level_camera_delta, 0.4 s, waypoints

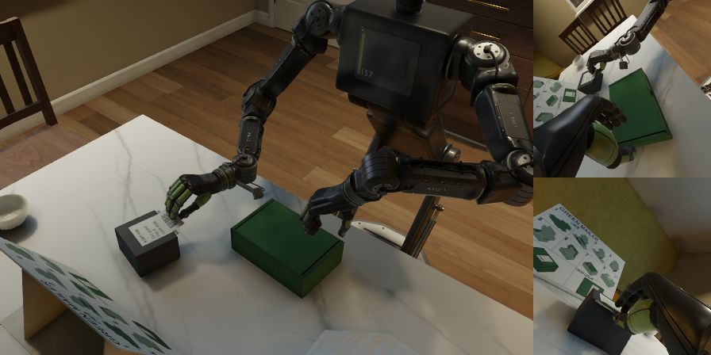R -216 877 913, -63 59 -50, -46 -81 -37, 3, tips 15 38 124, 21 59 125, 4 54 125, -12 52 122, -28 54 109. L 142 802 801, 6 100 -3, 88 -7 -48, 42, tips 15 -18 124, 21 -75 126, 4 -75 126, -12 -75 122, -27 -77 109. Base. Camera 1713, 0 64 77, 100 -1 0

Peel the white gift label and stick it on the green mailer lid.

R509492507500500500497t502516494i500493497m500495497r500499500l500500500 L500500500500500500499t500500499i500500500m500500500r500500500l500501500 B500500500
